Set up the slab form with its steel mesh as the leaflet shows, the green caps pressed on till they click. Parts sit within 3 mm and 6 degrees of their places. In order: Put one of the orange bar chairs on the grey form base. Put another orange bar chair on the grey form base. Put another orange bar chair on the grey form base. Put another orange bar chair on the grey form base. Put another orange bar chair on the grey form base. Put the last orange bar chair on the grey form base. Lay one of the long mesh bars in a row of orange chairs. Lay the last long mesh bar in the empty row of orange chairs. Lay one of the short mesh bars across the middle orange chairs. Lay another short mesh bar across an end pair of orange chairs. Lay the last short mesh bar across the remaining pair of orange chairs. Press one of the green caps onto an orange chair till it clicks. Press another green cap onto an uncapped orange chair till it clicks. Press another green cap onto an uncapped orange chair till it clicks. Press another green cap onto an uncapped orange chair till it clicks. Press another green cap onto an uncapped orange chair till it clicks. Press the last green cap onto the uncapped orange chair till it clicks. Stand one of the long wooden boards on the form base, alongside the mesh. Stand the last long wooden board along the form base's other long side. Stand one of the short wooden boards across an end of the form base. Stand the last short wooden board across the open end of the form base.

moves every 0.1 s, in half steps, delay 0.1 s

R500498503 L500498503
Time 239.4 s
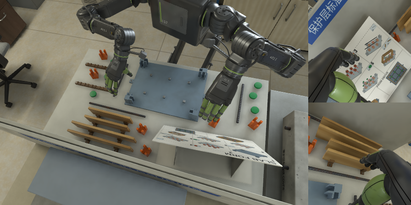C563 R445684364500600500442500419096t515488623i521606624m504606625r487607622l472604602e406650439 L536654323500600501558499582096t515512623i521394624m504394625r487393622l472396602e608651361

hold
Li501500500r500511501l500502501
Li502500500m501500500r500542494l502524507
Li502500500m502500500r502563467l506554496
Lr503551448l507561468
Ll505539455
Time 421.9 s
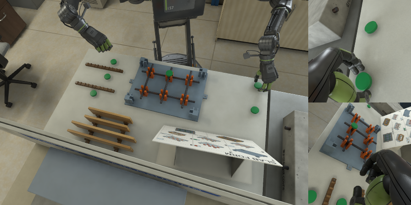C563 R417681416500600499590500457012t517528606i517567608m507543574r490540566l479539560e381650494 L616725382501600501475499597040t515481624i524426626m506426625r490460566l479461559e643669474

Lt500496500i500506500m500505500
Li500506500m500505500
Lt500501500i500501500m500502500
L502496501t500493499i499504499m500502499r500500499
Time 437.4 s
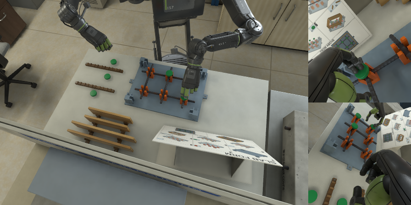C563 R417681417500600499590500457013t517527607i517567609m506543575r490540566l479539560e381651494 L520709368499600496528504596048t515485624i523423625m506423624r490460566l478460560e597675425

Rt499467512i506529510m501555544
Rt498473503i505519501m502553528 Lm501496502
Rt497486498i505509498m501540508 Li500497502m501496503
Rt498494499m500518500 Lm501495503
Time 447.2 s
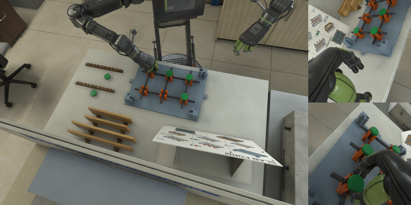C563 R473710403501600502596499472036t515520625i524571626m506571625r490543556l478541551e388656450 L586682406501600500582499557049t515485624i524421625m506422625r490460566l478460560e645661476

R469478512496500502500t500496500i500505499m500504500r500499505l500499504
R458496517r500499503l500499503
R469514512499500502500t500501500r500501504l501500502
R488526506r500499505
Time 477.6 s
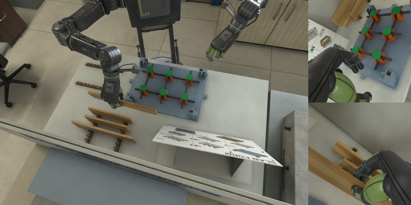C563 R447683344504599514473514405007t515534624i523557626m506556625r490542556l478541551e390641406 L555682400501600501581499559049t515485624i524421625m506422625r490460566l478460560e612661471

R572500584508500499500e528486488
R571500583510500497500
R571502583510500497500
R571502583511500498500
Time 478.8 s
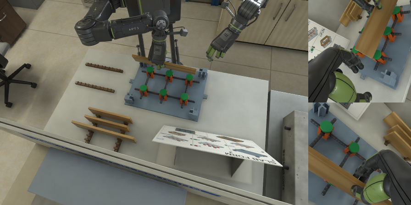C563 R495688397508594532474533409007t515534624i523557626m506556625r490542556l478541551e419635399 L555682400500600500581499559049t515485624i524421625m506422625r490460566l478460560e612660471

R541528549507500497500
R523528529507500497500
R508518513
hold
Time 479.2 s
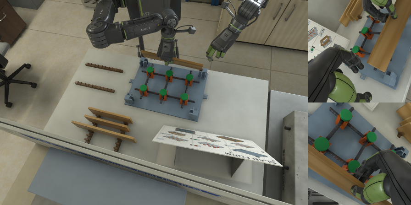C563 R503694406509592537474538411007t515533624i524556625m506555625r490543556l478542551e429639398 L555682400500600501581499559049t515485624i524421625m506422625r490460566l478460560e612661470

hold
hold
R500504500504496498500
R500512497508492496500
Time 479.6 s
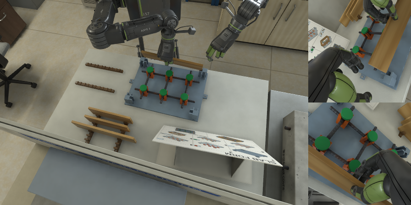C563 R503694406509592537474539411007t515533625i524556625m506555625r490543556l478542551e429639397 L555682400501600500581499559049t515485624i524421625m506422625r490460566l478460560e612661470

R497512498506494495500
R497510500
R499508502500500500500
R500506500
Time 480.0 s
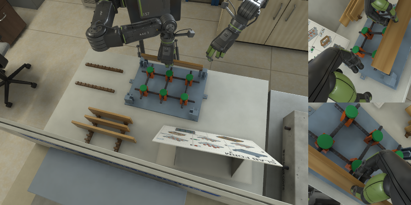C563 R503698406510591541478542412007t515533625i524556625m506555625r490543556l478542551e428642397 L555682400501600501581499559049t515485624i524421625m506422625r490460566l478460560e612661470

R501502498
R503502500
R500502500500500497500
R499502502498500496500
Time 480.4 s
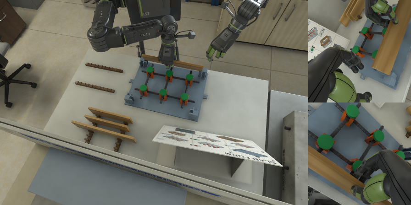C563 R504699405510591541478542412007t515533625i524556625m506555625r490543556l478542551e428643397 L555682400501600500581499559049t515485624i524421625m506422625r490460566l478460560e612661471

R498502503495500496500
R498502503494500498500t500516495i499494498
R499500509483500503500
R501498518470500508500
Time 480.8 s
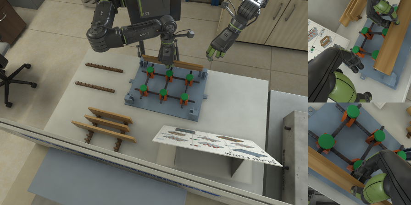C563 R504700406511592538479539410007t515533625i524555625m505554625r490543556l478542551e428644397 L555682400500600500581499559049t515485624i524421625m506422625r490460566l478460560e612661470

R502496524464500509500
R504498525467500508500
R502502524470500508500e555474513
R502504521474500508500
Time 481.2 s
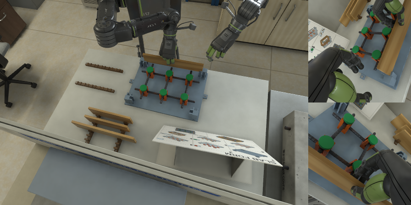C563 R505701410505599514477515404007t515533625i524556625m505555625r490543556l478542551e437639398 L555682400500600501581499559049t515485624i524421625m506422625r490460566l478460560e612661470

R501502513484500505500
hold
hold
hold
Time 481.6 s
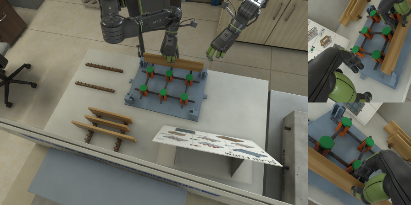C563 R505701411502600504477505403007t515533625i524556625m505555625r490543556l478542551e444636400 L555682400500600501581499559049t515485624i524421625m506422625r490460566l478460560e612661470

hold
R498508503
R498522503e504532495
R498530503e503550492
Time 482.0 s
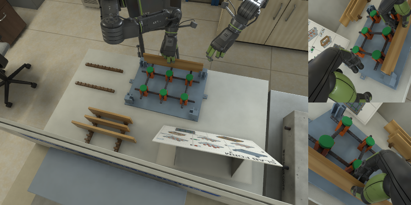C563 R505703411502600505477505403007t515533625i524556625m505555625r490543556l478542551e444636400 L555682400500600500581499559049t515485624i524421625m506422625r490460566l478460560e612661470

R499530502e499554492
R497522500e502546497
R499514502e498534496
R499504502
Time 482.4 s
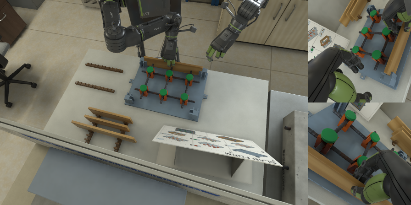C563 R505709411502600505477505403007t515533625i524556625m505555625r490543556l478542551e444647398 L555682400500600500581499559049t515485624i524421625m506422625r490460566l478460560e612661470

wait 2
Rt500508498i499497499m500496498
Rt501500500i500499500m500499500
Rt500498500i500502500m500502500
Rt500496500i500504500m500504500
Rt500493500i500509500m500511500r500499502l500499501
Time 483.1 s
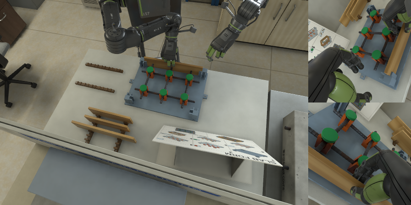C563 R505710411502600505477505403010t515531625i524556625m506556626r490543556l478542551e444649398 L555682400501600501581499559049t515485624i524421625m506422625r490460566l478460560e612660470

Rt500495499i500508500r500497503l501498505
Rt500499499m500506500r500498506l500499503
R499494502r500499504l501499505
R496482499t500502500m501500500l501499504
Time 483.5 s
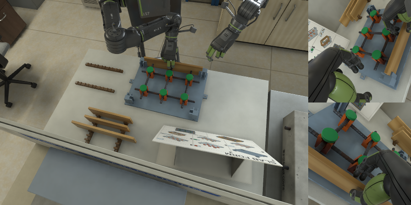C563 R505710411502600505477505403025t515526624i524565625m506566626r490540559l478540554e444649398 L555682400500600500581499559049t515485624i524421625m506422625r490460566l478460560e612660470

R491468496t500501500i500501500r500500502e490464500
R473462476r500500502l500499502e466434500
R452462453r500500502l500500502e445422504
R435468436499502502500r500500502e419432503
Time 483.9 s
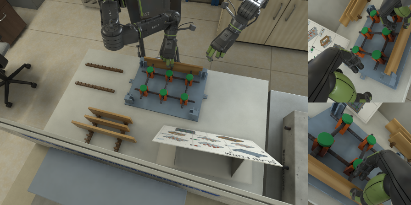C563 R503704409502600504477505403024t515528624i524566625m507566625r490540563l479539558e440642398 L555682400500600501581499559049t515485624i524421625m506422625r490460566l478460560e612661470

R428474428r500500502e409460503
R426482424r500500502e405482505
R426486422498502499500
R426486422
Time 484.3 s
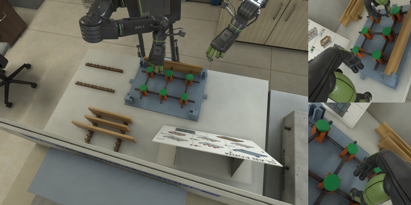C563 R488699394501600504476504403024t515528624i524566625m507566625r490540565l479539560e421632399 L555682400500600500581499559049t515485624i524421625m506422625r490460566l478460560e612661470

R426488424
R425492423
R426494424497502500500
R426494422
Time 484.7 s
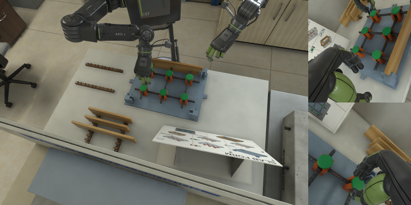C563 R473697377502600503475504403024t515528624i524566625m507566626r490540566l479539560e402633403 L555682400500600500581499559049t515485624i524421625m506422625r490460566l478460560e612661471

R426494422
R425496423
R425498423
R426498422497502500500
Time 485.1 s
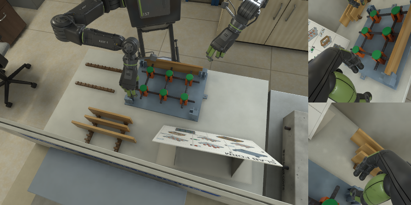C563 R457696360501600503475503403024t515528624i524566625m507566626r490540566l479539560e390636407 L555682400500600500581499559049t515485624i524421625m506422625r490460566l478460560e612661471

R426498422
R426500422e484508508
R428500423e488506506
R426500422497502500500e493510503
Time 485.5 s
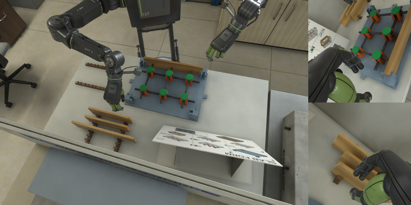C563 R441697342501600502474502404024t515528624i524566625m507566626r490540566l479539560e384639410 L555682400501600500581499559049t515485624i524421625m506422625r490460566l478460560e612661471

R428506423497502500500e502512497
R431508425
R436510431497500500500
R452516448
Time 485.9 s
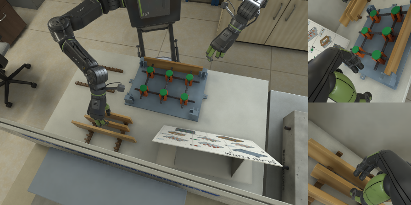C563 R425698325501600501473502404024t515528624i524566625m507566626r490540566l479539560e384641410 L555682400501600501581499559049t515485624i524421625m506422625r490460566l478460560e612661471

R469520468497502500500
R486512485
hold
hold
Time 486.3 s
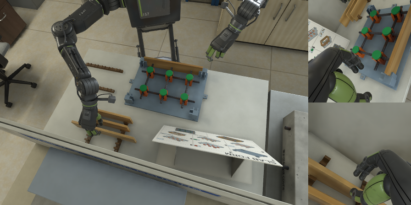C563 R417702317500600500472500404024t515528624i524566625m507566626r490540566l479539560e386644408 L555682400501600500581499559049t515485624i524421625m506422625r490460566l478460560e612661471

hold
hold
R499498502
R499506502
R499518502
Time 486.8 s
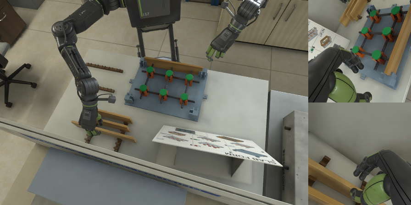C563 R417702317500600500472500404024t515528624i524566625m507566626r490540566l479539560e386644408 L555682400501600500581499559049t515485624i524421625m506422625r490460566l478460560e612661471

R498528503t500502500i500499500m500498499
R499530502t501507499i500497500m500496499r500500499l500500498
R499526502t500504500i500496500m500495500r500500501l501500500
R500518503t500503500i500496500
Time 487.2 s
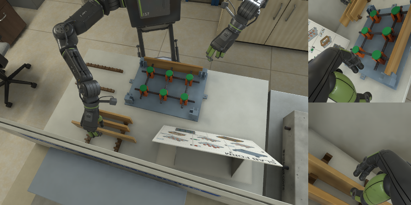C563 R417707317500600500472500404020t515530624i524565625m507564625r490540566l479539559e386647408 L555682400501600500581499559049t515485624i524421625m506422625r490460566l478460560e612661471

R500510503t500502500i500495500m500496500r500500501l500500501
Rt500503500i500495500m500495500
R499498502i500495500m500495500
Rt500498500i500495500m499500500
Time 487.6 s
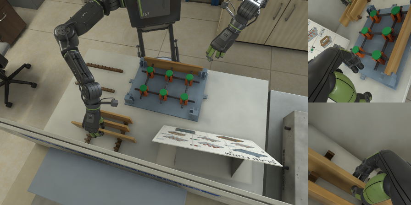C563 R417710317500600500472500404011t515533624i524560625m507559625r490540567l479539560e386648407 L555682400501600500581499559049t515485624i524421625m506422625r490460566l478460560e612661471

Ri500495500m500501500
Rt500504499i500499499m500498499
Rt501511497i499498498m500494498r500500498l500500498
Rt501516496i498496498m499492497r500500497l501500497
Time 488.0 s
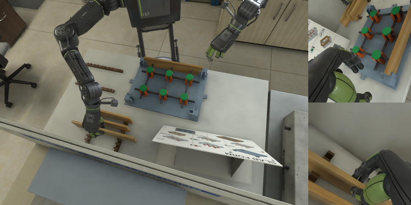C563 R417710317500600500472500404011t515531624i524556626m506558625r490540567l479539560e386648407 L555682400501600500581499559049t515485624i524421625m506422625r490460566l478460560e612661471

Rt501515496i498494498r500500497
Rr500500497l501501497
Rt501513496m500493497r500500497
Rr500500497l500500498
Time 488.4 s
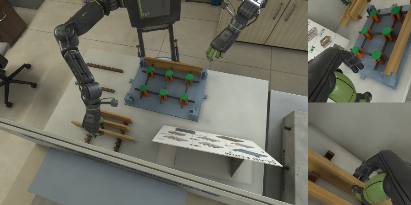C563 R417710317500600500472500404007t515535624i523557625m506557625r490540563l479539557e386648407 L555682400501600500581499559049t515485624i524421625m506422625r490460566l478460560e612661471

Rr500500497l500500498
hold
Rr500501497l500501498
hold
R499486502
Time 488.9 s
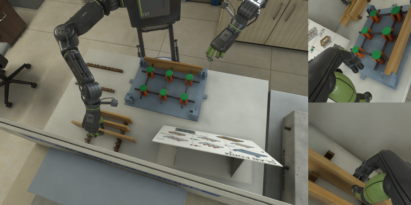C563 R417710317500600500472500404007t515535624i523557625m506557625r490541558l479540553e386648407 L555682400501600500581499559049t515485624i524421625m506422625r490460566l478460560e612661471

R499466502r499501498l500501498
R499438502e500468503
R500414503
R505404504r500502499
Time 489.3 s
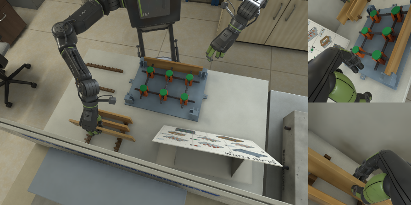C563 R417702317500600500472500404007t515535624i523557625m506557625r490541556l478542551e386645408 L555682400501600501581499559049t515485624i524421625m506422625r490460566l478460560e612661471

R511412505503500500500
R534432515508500499500
R569456528512500497500
R595476539514500498500e542478483
